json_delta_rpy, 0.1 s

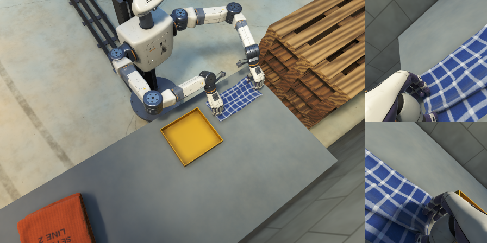R 578 51 825, -2 0 -100, 99 -14 -2, 40, tips 15 19 124, 21 74 125, 4 74 126, -12 75 121, -27 77 109. L 618 337 826, -2 1 -100, -99 15 2, 41, tips 15 -19 124, 21 -74 125, 4 -75 125, -12 -75 121, -27 -77 109. Base. Camera 881 -526 2006, -28 29 -91, 68 73 2

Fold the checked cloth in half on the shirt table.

{"right": {"position": {"x": 0.4, "y": -0.3, "z": 0.1}, "rotation": {"roll": 0.3, "pitch": 0.7, "yaw": 0.0}}, "left": {"rotation": {"roll": 0.2, "pitch": 1.0, "yaw": 0.0}}}
